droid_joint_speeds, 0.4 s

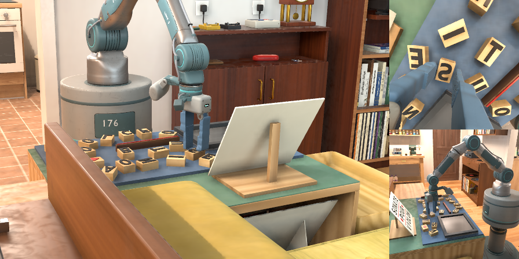R joints -12 46 90 0 43 -107, 626 123 45, -1 0 -100, -88 -47 1, 38. Torso joints 65. Base. Camera 2029 -358 515, -91 32 -28, 33 94 2

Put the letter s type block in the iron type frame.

[0.00, 0.04, 0.00, 0.00, -0.04, 0.00, 0.57, 0.000, 0.000, 0.000, 0.000]
